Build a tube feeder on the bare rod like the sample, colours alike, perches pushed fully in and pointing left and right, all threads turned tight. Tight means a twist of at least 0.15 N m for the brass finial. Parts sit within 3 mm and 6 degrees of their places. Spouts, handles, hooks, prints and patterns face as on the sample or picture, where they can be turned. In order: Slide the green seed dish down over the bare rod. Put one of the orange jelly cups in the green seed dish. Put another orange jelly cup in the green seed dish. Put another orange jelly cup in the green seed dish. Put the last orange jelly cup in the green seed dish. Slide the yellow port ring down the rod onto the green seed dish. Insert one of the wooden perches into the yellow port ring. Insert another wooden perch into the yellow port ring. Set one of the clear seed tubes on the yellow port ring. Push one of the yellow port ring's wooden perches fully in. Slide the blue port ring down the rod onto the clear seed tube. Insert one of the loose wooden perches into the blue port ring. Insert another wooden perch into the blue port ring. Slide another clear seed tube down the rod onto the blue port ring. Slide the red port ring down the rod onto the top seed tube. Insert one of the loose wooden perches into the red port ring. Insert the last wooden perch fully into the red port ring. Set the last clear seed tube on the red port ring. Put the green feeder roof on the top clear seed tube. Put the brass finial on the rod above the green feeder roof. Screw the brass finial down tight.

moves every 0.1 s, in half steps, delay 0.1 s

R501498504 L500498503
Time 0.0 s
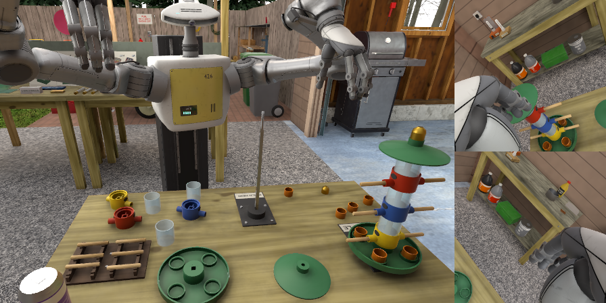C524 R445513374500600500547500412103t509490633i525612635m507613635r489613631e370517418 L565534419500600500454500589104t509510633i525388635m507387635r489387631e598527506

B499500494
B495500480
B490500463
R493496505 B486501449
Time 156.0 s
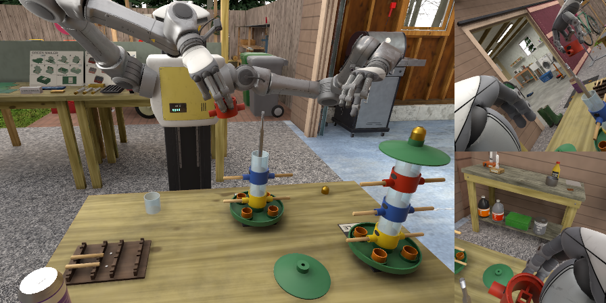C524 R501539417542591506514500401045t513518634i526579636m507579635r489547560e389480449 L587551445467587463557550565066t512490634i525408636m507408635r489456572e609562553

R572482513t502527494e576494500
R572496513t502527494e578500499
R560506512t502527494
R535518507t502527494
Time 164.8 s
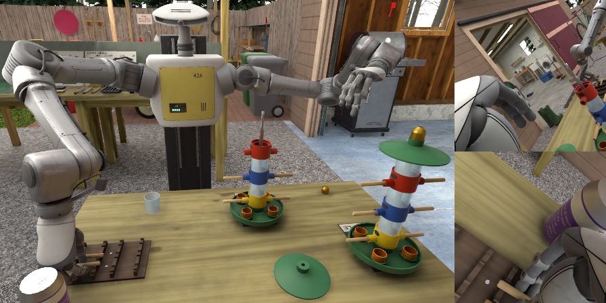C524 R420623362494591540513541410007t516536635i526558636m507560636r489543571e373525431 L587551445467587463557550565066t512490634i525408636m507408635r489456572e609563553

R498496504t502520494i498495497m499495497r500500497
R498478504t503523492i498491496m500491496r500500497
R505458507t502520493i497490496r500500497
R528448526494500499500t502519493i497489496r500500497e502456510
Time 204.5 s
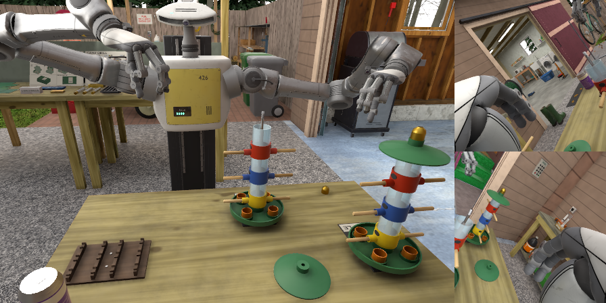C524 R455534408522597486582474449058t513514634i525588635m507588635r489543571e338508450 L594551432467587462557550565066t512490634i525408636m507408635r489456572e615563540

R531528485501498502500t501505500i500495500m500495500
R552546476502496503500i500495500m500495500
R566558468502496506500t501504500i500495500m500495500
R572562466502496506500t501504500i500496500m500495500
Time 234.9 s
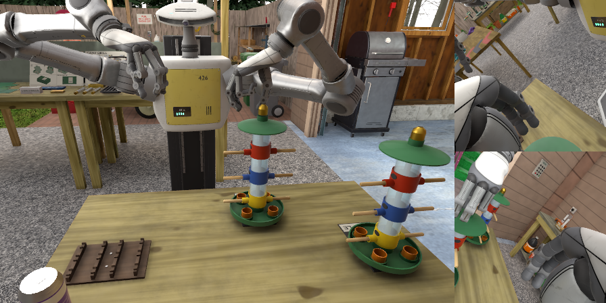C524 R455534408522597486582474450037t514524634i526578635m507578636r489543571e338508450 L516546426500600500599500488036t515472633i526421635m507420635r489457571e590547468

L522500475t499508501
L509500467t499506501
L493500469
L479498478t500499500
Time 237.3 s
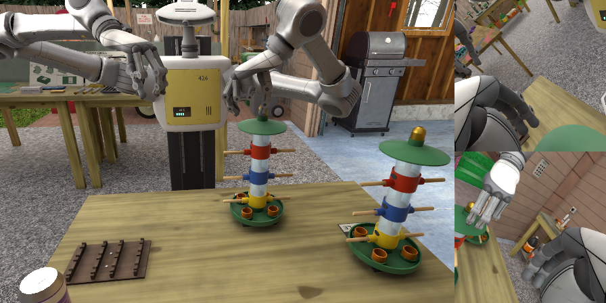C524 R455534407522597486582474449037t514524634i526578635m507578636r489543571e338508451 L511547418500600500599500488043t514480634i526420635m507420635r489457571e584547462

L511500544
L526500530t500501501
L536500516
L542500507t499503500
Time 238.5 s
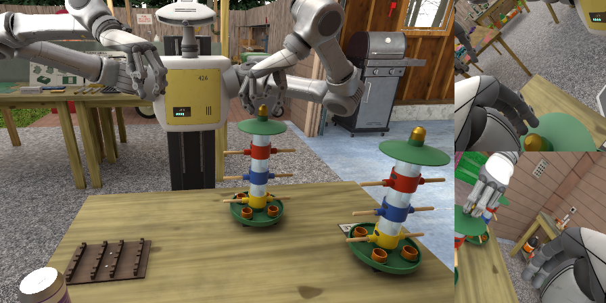C524 R455534408522597486582474449037t514524634i526578635m507578636r489543571e338508450 L522547420500600500599500488042t514478634i526420635m507420635r489457571e590548467

hold
L490500507
L481500508
L479500495
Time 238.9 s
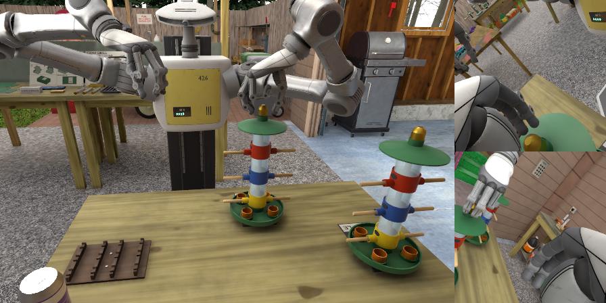C524 R455534408522597486582474449037t514524634i526578635m507578636r489543571e338508450 L521547421500600500599500488042t514478634i526420635m507420635r489457571e589548467

L480500482
L477498485
L473498492t500497500e484496484
L468498503e490494490
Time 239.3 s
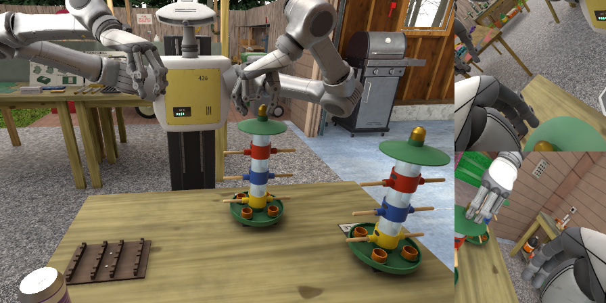C524 R455534408522597486582474449037t514524634i526578635m507578636r489543571e338508450 L516547417500600500599500488045t513481634i526420635m507420635r489457571e586547463

L468498513t501495500e493496493
L475498527e499506498
L485498538t501493499e507506507
L503500539e516506516
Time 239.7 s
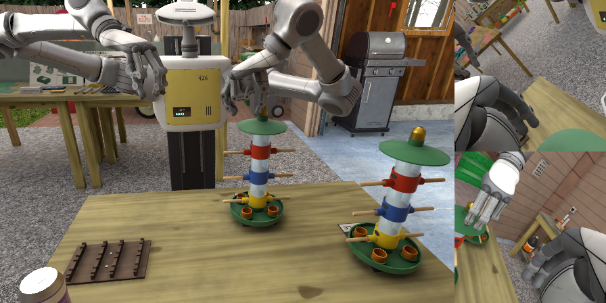C524 R455534408522597486582474449037t514524634i526578635m507578636r489543571e338508451 L510547420500600500599500488039t514475634i526420635m507420635r489457571e585547463

L520498535
L528500522t500502500
L531500510t499503501
L530500498t499504501
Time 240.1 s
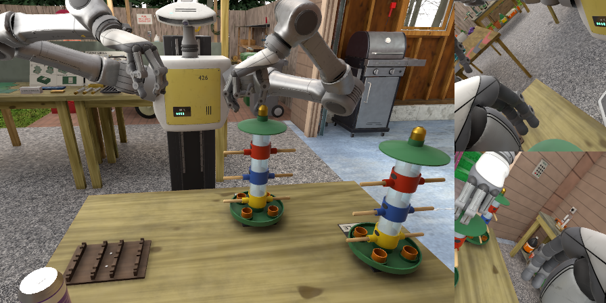C524 R455534408522597486582474450037t514524634i526578635m507578636r489543571e338508450 L514547426500600500599500488037t515473633i526420635m507420635r489457571e590547467

L528500488t499506501
L521500478
L515498472t499505500
L515496480
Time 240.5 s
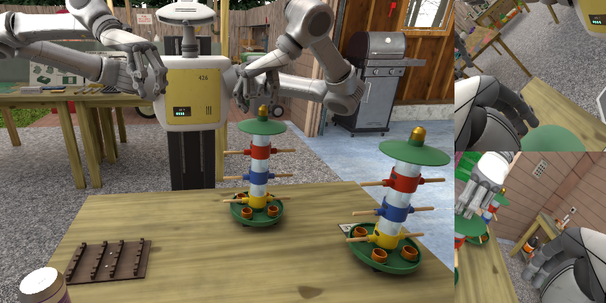C524 R455534408522597486582474449037t514524634i526578635m507578636r489543571e338508450 L519547423500600500599500489043t514479634i526420635m507420635r489457571e590547468

L517494490
L514494500t500498500
hold
hold
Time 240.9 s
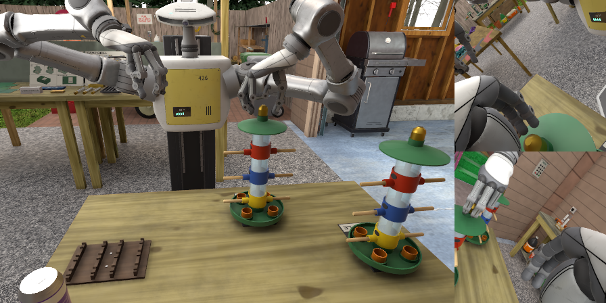C524 R455534408522597486582474449037t514524634i526578635m507578636r489543571e338508450 L522546420500600500599500488042t514479634i526420635m507420635r489457571e590547468

hold
hold
hold
L489500505
L479502505
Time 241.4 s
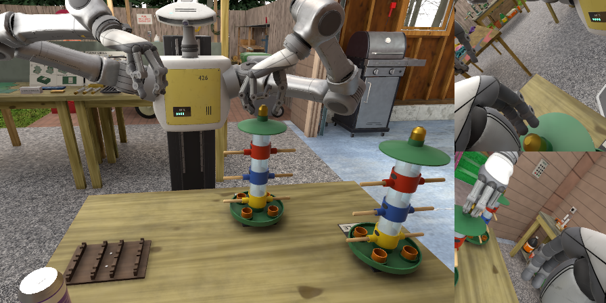C524 R455534408522597486582474449037t514524634i526578635m507578636r489543571e338508450 L521547420500600500599500488042t514478634i526420635m507420635r489457571e590547468

L478500496
L481500484
L478500483
L471498491t501497500
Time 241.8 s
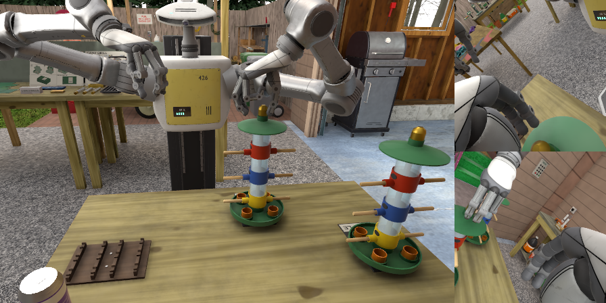C524 R455534408522597486582474449037t514524634i526578635m507578636r489543571e338508450 L516547417500600500599500488044t513481634i526420635m507420635r489457571e587547464

L468498503
L469498515t501495499
L475498527
L485498538t501495499
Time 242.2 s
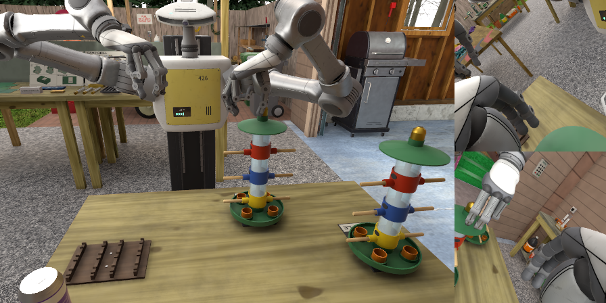C524 R455534408522597486582474449037t514524634i526578635m507578636r489543571e338508451 L510547419500600500599500488040t514476634i526420635m507420635r489457571e585547462

L503500539
L519500533
L528500519t500502501
L533500509t499503501
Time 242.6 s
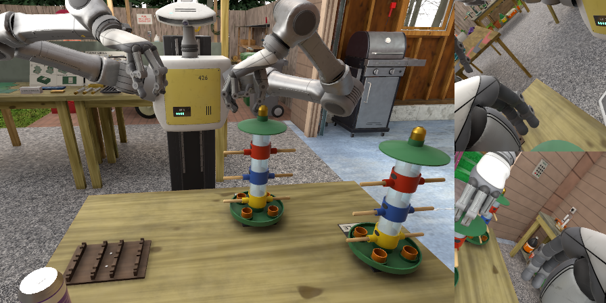C524 R455534408522597486582474450037t514524634i526578635m507578636r489543571e338508450 L514547426500600500599500488037t515473633i526420635m507420635r489457571e589548466

L538500505t499504501
L540498498t499507501
L533498481
L519498467t500501500
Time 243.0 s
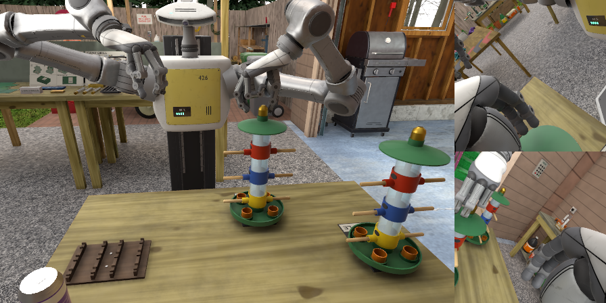C524 R455534408522597486582474449037t514524634i526578635m507578636r489543571e338508450 L521547424500600500599500488042t514479634i526420635m507420635r489457571e592548469

L509498474e494490492
Re502498499 L504494488t500499500e500484500
hold
hold
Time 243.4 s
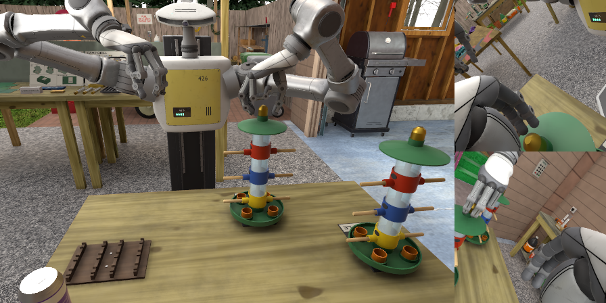C524 R455534408522597486582474450037t514524634i526578635m507578636r489543571e338507451 L522547420500600500599500488042t514478634i526420635m507420635r489457571e591545468

hold
hold
Lt500498500i499501500m500501500
L500498503500498500500t501495500i499504500m500504500
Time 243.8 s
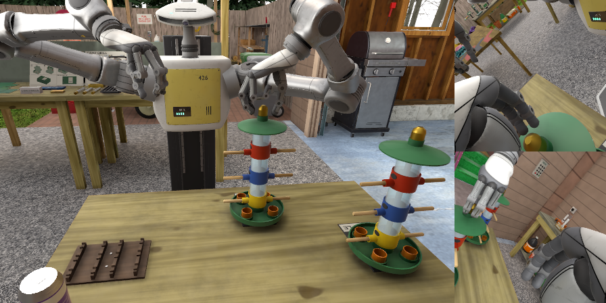C524 R455534408522597486582474449037t514524634i526578635m507578636r489543571e338507451 L522547420500600500599500488041t514478634i526421635m507420635r489457571e591546468

L500498503500494500500t501495500i500504500
L500498503500484500500t501495500i500504500m500504500
L500498503500452500500t500499500i500499500m501500500
L502498503498418501500t500494499i500502500m500502500r500500499
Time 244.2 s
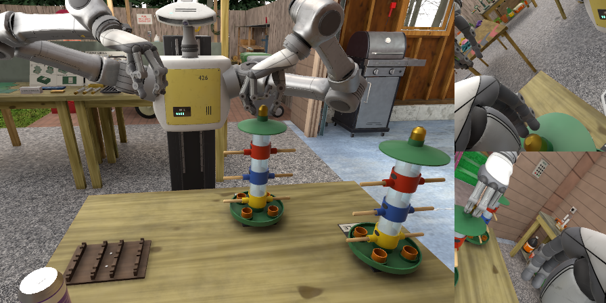C524 R455534408522597486582474449037t514524634i526578635m507578636r489543571e338507451 L522547420500600501600500506031t515472634i525425635m507425635r489457571e594545472

L502498503497404500500t500499500i500501500m500501500r500500501
L501498504498402501500t500498500i500501500r500500501
L498498504498400501500t501491498i500504499m500504499r500500498
L498500501498400501500t500501500i500499500m500499500r500500499
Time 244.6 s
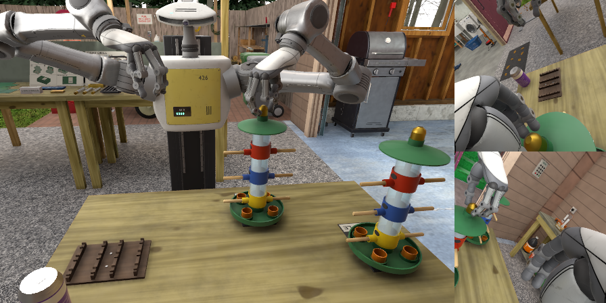C524 R455534408522597486582474449037t514524634i526578635m507578636r489543571e338507451 L522547420500600501570499572025t516468634i525427635m507427635r489457571e601539483

L498498501498400501500i500501500m500501500r500500501
L497498502497402500500t499505501i500500501m500500501r500500501
L497498502499402498500
L497496502499406498500t500499500e461440459
